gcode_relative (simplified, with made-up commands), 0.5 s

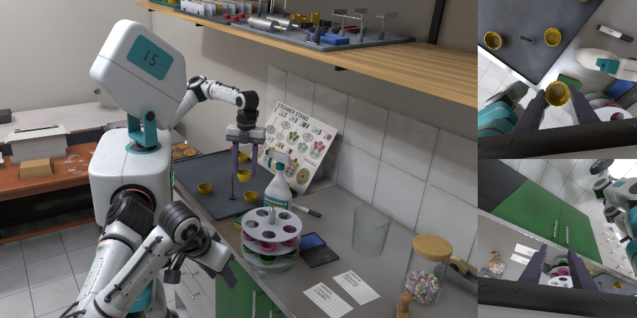R 263 -369 212, 34 37 -87, -73 68 0, 44. L 389 174 199, -2 -5 -100, 94 -34 0, 51. Base. Camera 197 -1117 878, 12 89 -43, 99 -12 2

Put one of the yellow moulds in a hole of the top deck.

T2 G91 G1 X27.4 Y-113.9 Z9.4 A2.5 B-1.1 C-8.9 S45.3
